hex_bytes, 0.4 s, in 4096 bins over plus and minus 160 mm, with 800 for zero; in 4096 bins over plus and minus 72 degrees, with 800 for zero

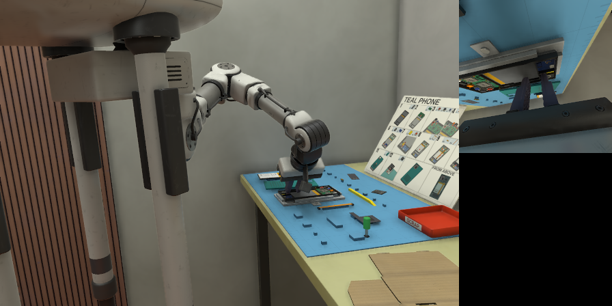R 161 315 981, -11 76 64, -99 0 -16, 20. Base. Camera 346, -1 20 98, 100 6 0

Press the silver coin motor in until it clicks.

84C8038A6800800800D19800800800
